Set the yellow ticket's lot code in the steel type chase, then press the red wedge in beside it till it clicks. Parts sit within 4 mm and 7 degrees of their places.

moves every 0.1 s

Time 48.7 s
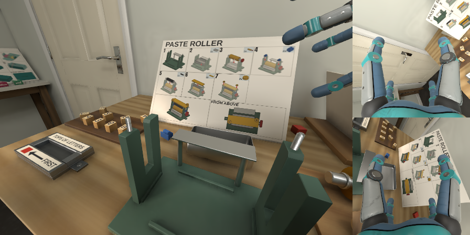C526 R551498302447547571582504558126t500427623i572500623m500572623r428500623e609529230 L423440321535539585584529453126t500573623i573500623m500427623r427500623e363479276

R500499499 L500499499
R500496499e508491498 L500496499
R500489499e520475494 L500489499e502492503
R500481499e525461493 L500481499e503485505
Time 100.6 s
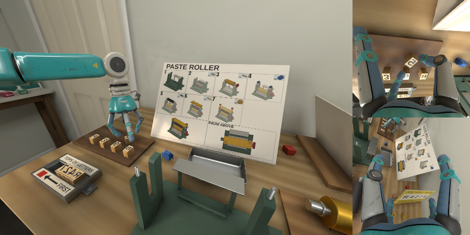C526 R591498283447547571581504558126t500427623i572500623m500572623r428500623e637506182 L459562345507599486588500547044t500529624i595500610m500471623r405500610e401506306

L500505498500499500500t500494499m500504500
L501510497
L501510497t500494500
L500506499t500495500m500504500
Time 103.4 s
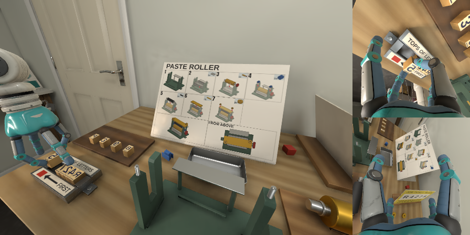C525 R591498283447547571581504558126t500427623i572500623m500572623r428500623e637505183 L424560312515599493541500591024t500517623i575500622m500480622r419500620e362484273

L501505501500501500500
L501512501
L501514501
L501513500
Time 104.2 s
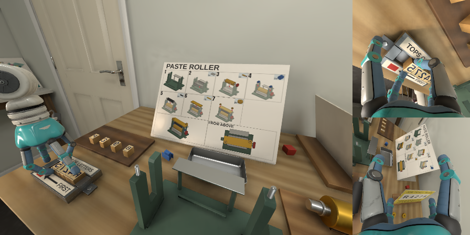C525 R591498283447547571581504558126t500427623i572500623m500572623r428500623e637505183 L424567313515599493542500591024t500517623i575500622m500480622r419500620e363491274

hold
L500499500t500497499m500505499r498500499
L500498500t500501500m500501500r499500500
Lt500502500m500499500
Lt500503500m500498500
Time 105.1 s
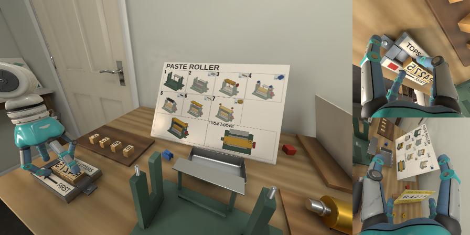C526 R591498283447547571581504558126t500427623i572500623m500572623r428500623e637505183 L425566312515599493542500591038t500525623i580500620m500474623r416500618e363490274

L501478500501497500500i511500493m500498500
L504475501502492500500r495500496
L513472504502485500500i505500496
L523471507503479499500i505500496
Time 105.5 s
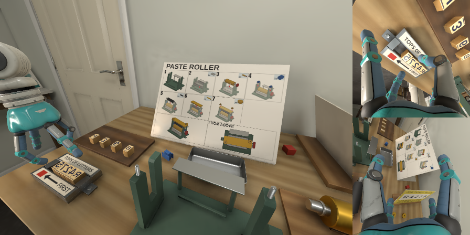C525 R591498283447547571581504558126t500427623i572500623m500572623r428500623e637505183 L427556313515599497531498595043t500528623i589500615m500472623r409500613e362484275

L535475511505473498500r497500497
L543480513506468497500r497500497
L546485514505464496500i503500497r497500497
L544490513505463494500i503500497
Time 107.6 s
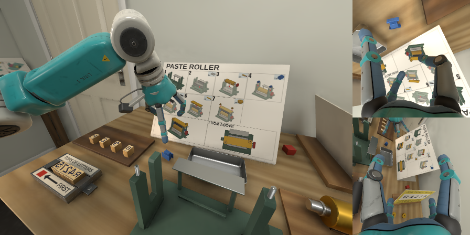C526 R591498283447547571581504558126t500427623i572500623m500572623r428500623e637505182 L496542336526587542404521517043t500528623i590500614m500472623r409500613e418524301

B500500489
B500500476
R500499498500501500500 L501498498 B500499463
R500499497 B500498452
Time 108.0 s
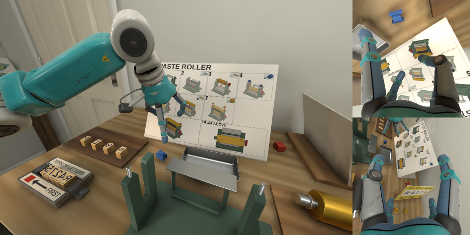C525 R591498283448547571582504558126t500427623i572500623m500572623r428500623e637505182 L496542336526587542404521517043t500528623i590500614m500472623r409500613e418524301

R501499499 L501499500 B500497443
B500496435
L501499500 B500494429
R500499499 B500492425
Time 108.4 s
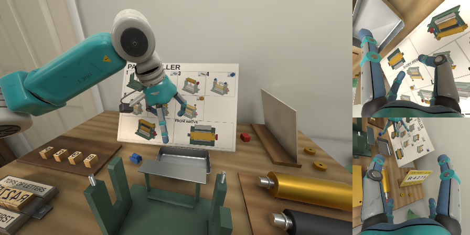C525 R592498282448547571582504557126t500427623i572500623m500572623r428500623e637505182 L497542336526587542404521517043t500528623i590500614m500472623r409500613e418524301

B501490424
B501488425
B501486429
B501483435
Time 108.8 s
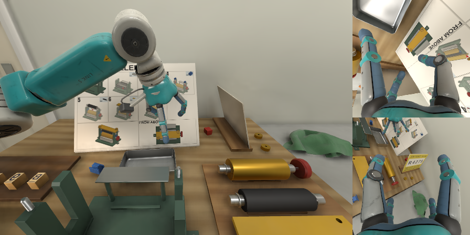C525 R592498282448547571582504557126t500427623i572500623m500572623r428500623e636505179 L497542336526587542404521517043t500528623i590500614m500472623r409500613e420524303

B501481438
B502480444
B503478452
B504477467
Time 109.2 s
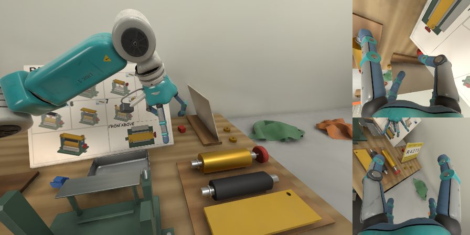C525 R592498282448547571582504557126t500427623i572500623m500572623r428500623e637505180 L497542336526587542404521517043t500528623i590500614m500472623r409500613e420524303

L499499500 B504475482
R499499501
R499498500
L499498498
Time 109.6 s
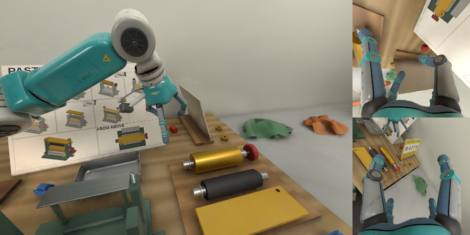C526 R592498282448547571582504557126t500427623i572500623m500572623r428500623e637505182 L497542336526587542404521517043t500528623i590500614m500472623r409500613e418524301

hold
hold
hold
L501501500497498500500 B500500500
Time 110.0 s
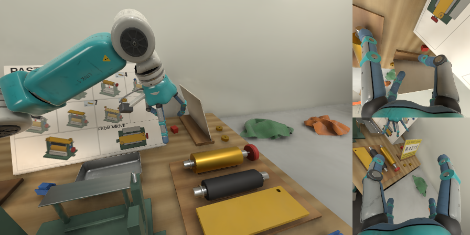C526 R592498282448547571582504557126t500427623i572500623m500572623r428500623e637505182 L497542336526587542404521517043t500528623i590500614m500472623r409500613e418524301

L501503500494496501500
L503504500492495501500
L503507503489493501500
R500499500 L505509505487491501500
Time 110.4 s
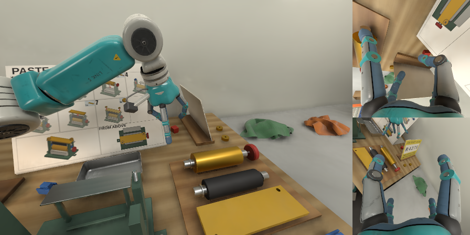C525 R592498283448547571582504557126t500427623i572500623m500572623r428500623e637505182 L498544337522592533402521506043t500528623i590500614m500472623r409500613e422525302

L505510505486490501500
L504510505486491501500
L504510507485491501500
L505510508485490502500
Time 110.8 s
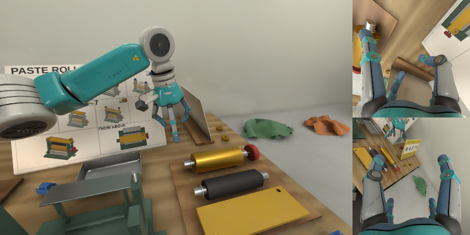C525 R592498282448547571582504557126t500427623i572500623m500572623r428500623e637505182 L499549339518597517402519490043t500528623i590500614m500472623r409500613e430524303

L505509509486490502500
R500499499 L505510510486490501500
L505509511486491501500
L504508511488492501500
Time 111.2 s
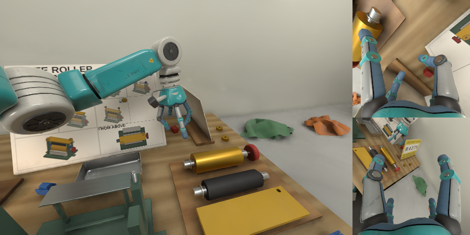C526 R592498282448547571582504557126t500427623i572500623m500572623r428500623e637505182 L501554343514599497405513472043t500528623i590500614m500472623r409500613e438521305

L504508511491493501500
L504510511496493501500
L504511512500494500500
L504510512502495500500
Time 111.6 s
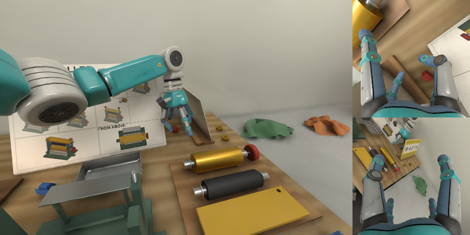C526 R592498282448547571582504557126t500427623i572500623m500572623r428500623e637505182 L504559348514598488409508460043t500528623i590500614m500472623r409500613e444518306

L503508511502496500500
L503507509502497500500
L503506507502497501500
L502503503
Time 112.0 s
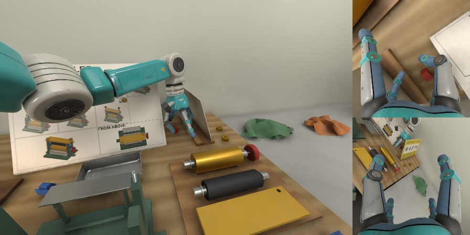C526 R592498282448547571582504557126t500427623i572500623m500572623r428500623e637505182 L505563353514599491411509455043t500528623i590500614m500472623r409500613e447517306

hold
hold
hold
hold
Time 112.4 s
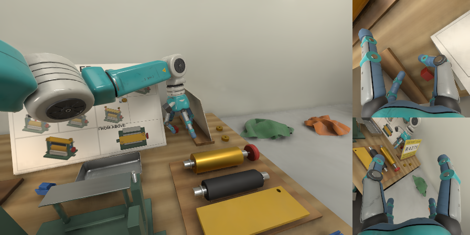C526 R592498282448547571582504557126t500427623i572500623m500572623r428500623e637505182 L505564353514599491411509455043t500528623i590500614m500472623r409500613e447517306

L501503502499499499500
L503507504498499499500
L504508503498499500500
L503507502498498500500
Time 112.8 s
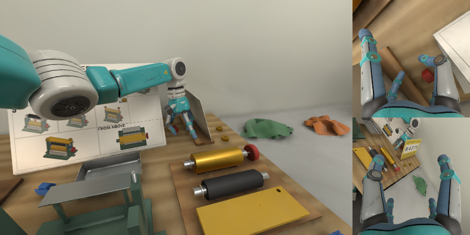C526 R592498282448547571582504557126t500427623i572500623m500572623r428500623e637505182 L507566354515598489412508453043t500528623i590500614m500472623r409500613e450515306

L503506500
L502504499499499500500
L501501497499501499500
L500498495498502499500
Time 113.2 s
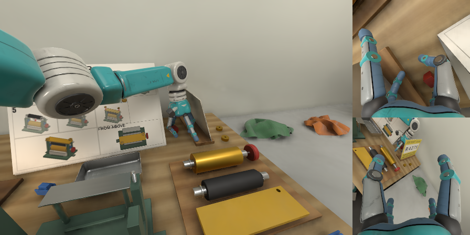C526 R592498282448547571582504557126t500427623i572500623m500572623r428500623e637505182 L508569354515598487412508452043t500528623i590500614m500472623r409500613e452515306

L498496491497503498500
L497495488496504497500
L496495485496505497500
L497494484495506497500
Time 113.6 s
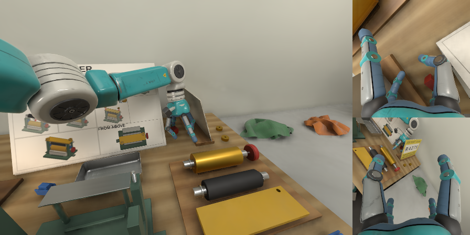C526 R592498282448547571582504557126t500427623i572500623m500572623r428500623e637505182 L507567349518597481410508457043t500528623i590500614m500472623r409500613e449518305

L497494483495506496500
L496494484495506496500
L496494485495506497500
L497495487495506498500
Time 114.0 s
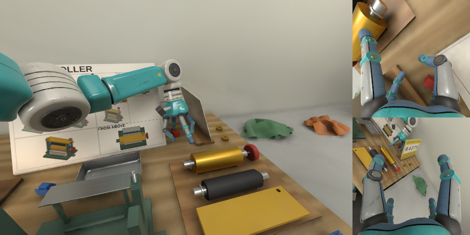C526 R592498282448547571582504557126t500427623i572500623m500572623r428500623e637505182 L505565342521594472407510465043t500528623i590500614m500472623r409500613e445521304

L498496490496505498500
L498497493498503498500
hold
L499498498499500500500
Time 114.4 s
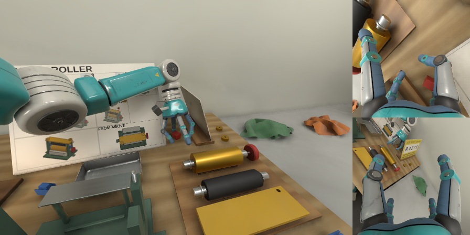C526 R592498282448547571582504557126t500427623i572500623m500572623r428500623e637505182 L505565339521592468405511469043t500528623i590500614m500472623r409500613e444522304

hold
hold
hold
L502499499500502500500
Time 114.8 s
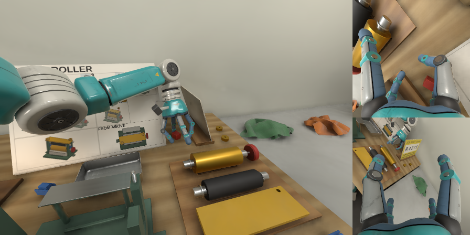C526 R592498282448547571582504557126t500427623i572500623m500572623r428500623e637505182 L505564339521592467406511469043t500528623i590500614m500472623r409500613e444521304

L505499498500504500500
L506498498500505499500
L505497497499505499500
L503497495499505499500
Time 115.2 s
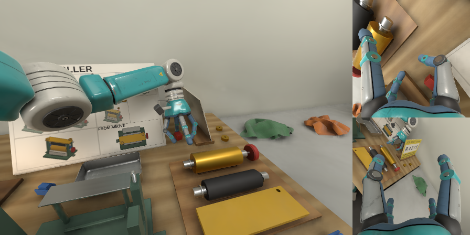C526 R592498282448547571582504557126t500427623i572500623m500572623r428500623e637505182 L507564338520591465404511476043t500528623i590500614m500472623r409500613e447520304

L503497492499506498500
L500498489498507498500
L497498486498507498500
L493497485498507498500
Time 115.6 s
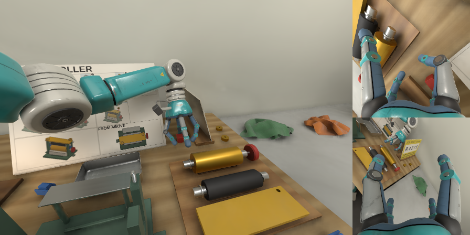C526 R592498282448547571582504557126t500427623i572500623m500572623r428500623e637505182 L507564334519590461402514485043t500528623i590500614m500472623r409500613e446521303

L491496485498508498500
L489497485497509498500e487504500
L489497485497509497500e484500502
L488497486497508498500e483499503
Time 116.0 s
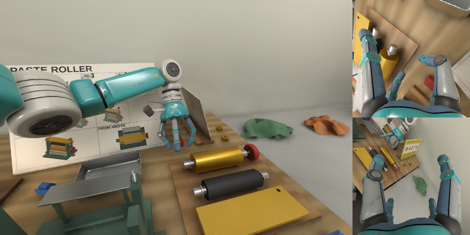C526 R592498282448547571582504557126t500427623i572500623m500572623r428500623e637505182 L503563327516588455401517497043t500528623i590500614m500472623r409500613e440523303

L488497486497509498500e484497503
L488498486497509498500e485497503
L489497488497508498500e486495503
L490497489498507499500e488496503
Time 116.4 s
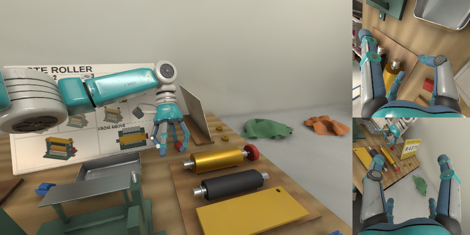C526 R592498282448547571582504557126t500427623i572500623m500572623r428500623e637505182 L498562321512586450402519509043t500528623i590500614m500472623r409500613e434522305

L492497491498506499500e491497502
hold
L499498498
hold
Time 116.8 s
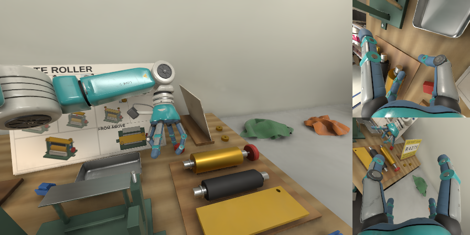C526 R592498282448547571582504557126t500427623i572500623m500572623r428500623e637505182 L496562319511585448403521514043t500528623i590500614m500472623r409500613e431521305

hold
L501500504504502499500e499494504
L502500508507505499500e499488508
L504500511511508499500e501488508
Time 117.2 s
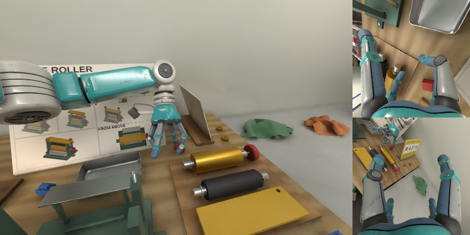C526 R592498282448547571582504557126t500427623i572500623m500572623r428500623e637505182 L496562321509587452404520518043t500528623i590500614m500472623r409500613e431518307

L505501511514509498500
L506501510515510498500
L506501510515511498500
L506501509516511498500
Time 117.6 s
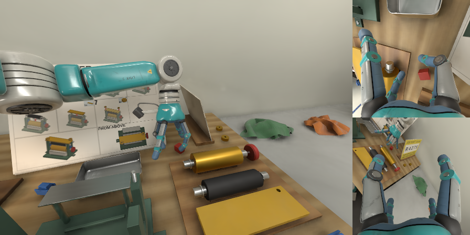C526 R592498282448547571582504557126t500427623i572500623m500572623r428500623e637505182 L499563326506595471409517537043t500528623i590500614m500472623r409500613e432515309

L506501509516510497500
L506502509516510497500
L506502509515511498500
L506502509515511498500
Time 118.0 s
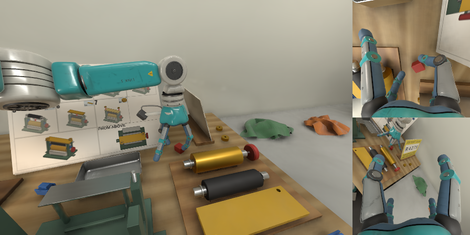C526 R592498282448547571582504557126t500427623i572500623m500572623r428500623e637505182 L501565331506600493416509554043t500528623i590500614m500472623r409500613e431514309

L506502509514509498500
L505501508511507498500
L504501507508506499500
L503500504505503499500
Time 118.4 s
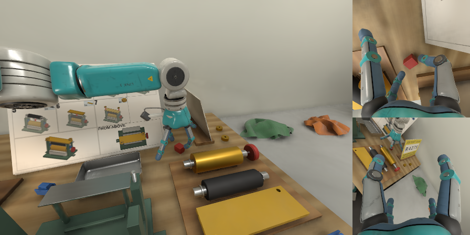C526 R592498282448547571582504557126t500427623i572500623m500572623r428500623e637505182 L504566335509599509424500565043t500528623i590500614m500472623r409500613e430514309

hold
L500499499500500500500
hold
L500499499t500496500i506500495m500504500r495500496
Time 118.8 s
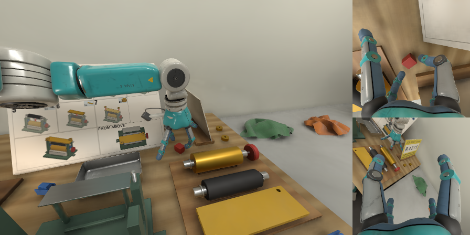C526 R592498282448547571582504557126t500427623i572500623m500572623r428500623e637505182 L504566336509599511424500565043t500528623i590500614m500472623r409500613e430514309

L500503498500499500500m500505500
L500508497500497500500t500496500i506500495
L500508497t500496500m500505500
L500504499t500496500m500505500
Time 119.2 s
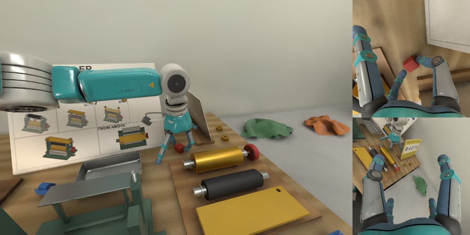C526 R592498282448547571582504557126t500427623i572500623m500572623r428500623e637505182 L504569335509599511423500563032t500523623i596500609m500477623r404500609e431515309

L499501500t500496500m500505500
Lt500496500m500505500
Lt500496500m500505500
Lt500499500m500501500
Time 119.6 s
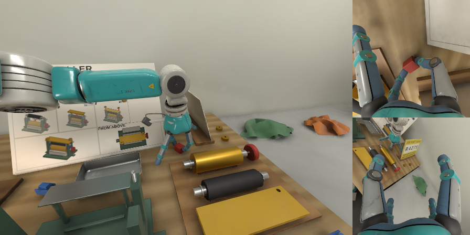C526 R592498282448547571582504557126t500427623i572500623m500572623r428500623e637505182 L504569335509599511423500563025t500519623i596500609m500481624r404500609e430516308

L500492499t500497498i499500501m500506497
L499485499t500494497i496500503m500511495r503500503
L498479498502502499500i493500506r506500505
L496476496506504498500t500493497r507500505
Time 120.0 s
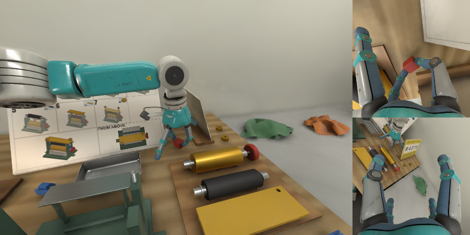C526 R592498282448547571582504557126t500427623i572500623m500572623r428500623e637505182 L504563335510599513424499565023t500519623i592500612m500482623r407500612e429514309

L492475493510508497500i495500504r506500505
L489476490512510496500i495500504r505500504
L487479488514511496500i495500503r506500504
L486481487515511496500
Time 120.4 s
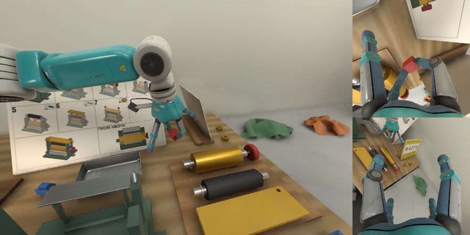C526 R592498282448547571582504557126t500427623i572500623m500572623r428500623e637505182 L499553331518594530434489574023t500519623i586500617m500482623r414500617e419511310

L485482487514511496500
L485482487513511496500i495500503r504500502
L486484487510508497500i494500503r504500502
L489486490507505498500i494500503r505500502
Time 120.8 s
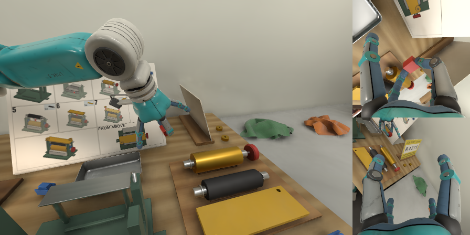C526 R592498282448547571582504557126t500427623i572500623m500572623r428500623e637505182 L494547326527587542443479580023t500519623i582500619m500482623r418500619e408508308

L494492494503503499500
L498497498i496500502r504500502
hold
hold
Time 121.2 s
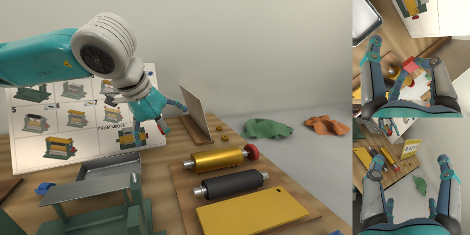C526 R592498282448547571582504557126t500427623i572500623m500572623r428500623e637505182 L492545325529585543445478581023t500519623i577500621m500482623r423500621e405508307

B500500503
B500500511
B500500524
R499498500 L499498499 B500501537
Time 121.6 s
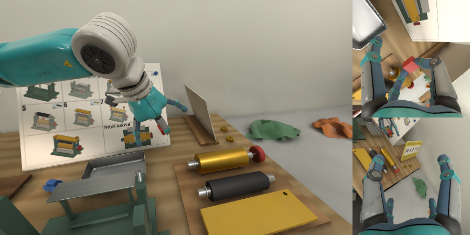C526 R592498282448547571582504557126t500427623i572500623m500572623r428500623e637505182 L492545325529585543445478581023t500519623i576500622m500482623r424500622e405508307

B500502547
R499499501 L499499500 B500503556
R499500501 B500504565
L499499500 B500505571
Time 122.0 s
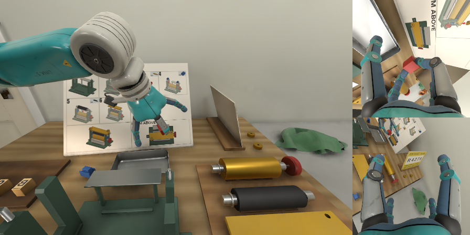C525 R591498283448547571582504557126t500427623i572500623m500572623r428500623e637505183 L492545325529585543445478581023t500519623i576500622m500482623r424500622e405508307

B500508575
B500509576
B500511574
R500499500 B499514571
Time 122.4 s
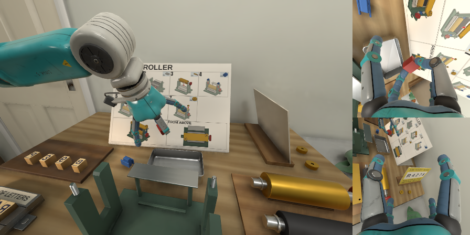C525 R591498283448547571582504557126t500427623i572500623m500572623r428500623e637505183 L492545325529585543445478581023t500519623i576500622m500482623r424500622e405508307

B498516563
B498519557
B497521552
B497522543
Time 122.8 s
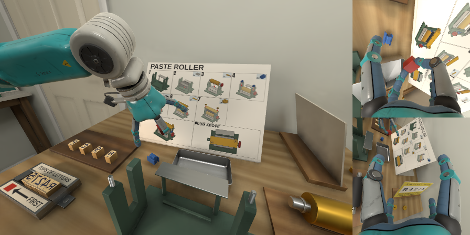C526 R591498283448547571582504557126t500427623i572500623m500572623r428500623e637505181 L492545325529585543445478581023t500519623i576500622m500482623r424500622e406507308

B497524536
B497525525
R500499499 B498526515
L500498498
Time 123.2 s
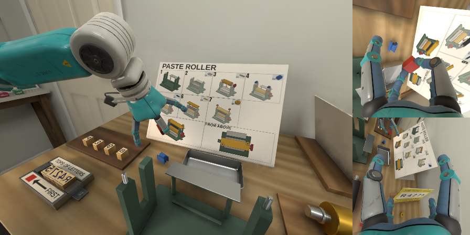C526 R591498283448547571582504557126t500427623i572500623m500572623r428500623e637505182 L492545325529585543445478581023t500519623i576500622m500482623r424500622e405507307

hold
R500498499
hold
hold
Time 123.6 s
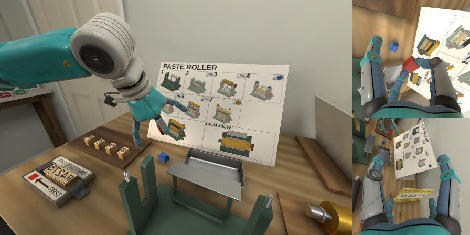C526 R591498283448547571582504557126t500427623i572500623m500572623r428500623e637505182 L492545325529585543445478581023t500519623i576500622m500482623r424500622e405508307

R500499499
L500498499
hold
hold
